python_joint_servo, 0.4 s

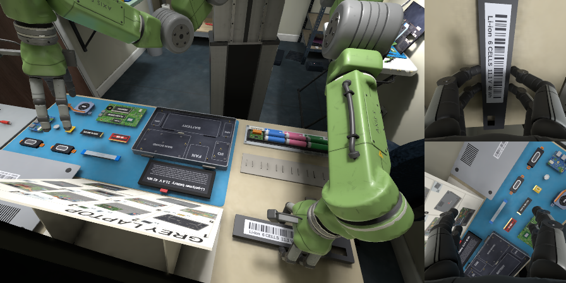R joints 52 -26 70 82 124 144 -128, 333 -518 1027, 17 -21 -96, -94 -34 -9, 126, tips 18 -74 147, 18 74 147, -18 74 147, -18 -74 147. L joints -17 41 21 16 34 -98 31, 604 19 841, -8 -4 -100, -96 26 7, 48, tips 18 32 147, 18 -31 147, -18 -32 147, -18 32 147. Torso joints 778. Base. Camera 720 -175 1337, -64 4 -76, 5 100 1
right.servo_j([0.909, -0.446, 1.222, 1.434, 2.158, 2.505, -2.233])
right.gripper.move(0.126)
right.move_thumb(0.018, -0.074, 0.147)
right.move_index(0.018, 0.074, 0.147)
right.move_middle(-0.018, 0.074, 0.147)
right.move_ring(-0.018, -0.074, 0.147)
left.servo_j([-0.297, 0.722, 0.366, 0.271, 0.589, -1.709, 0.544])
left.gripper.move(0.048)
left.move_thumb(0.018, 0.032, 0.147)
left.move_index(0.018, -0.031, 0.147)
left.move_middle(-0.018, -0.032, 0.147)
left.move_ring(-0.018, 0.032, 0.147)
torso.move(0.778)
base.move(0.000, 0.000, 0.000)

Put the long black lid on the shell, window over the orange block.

left.servo_j([-0.297, 0.699, 0.408, 0.271, 0.599, -1.734, 0.557])
left.gripper.move(0.030)
left.move_thumb(0.018, 0.017, 0.142)
left.move_index(0.018, -0.009, 0.140)
left.move_middle(-0.018, -0.008, 0.140)
left.move_ring(-0.018, 0.009, 0.140)
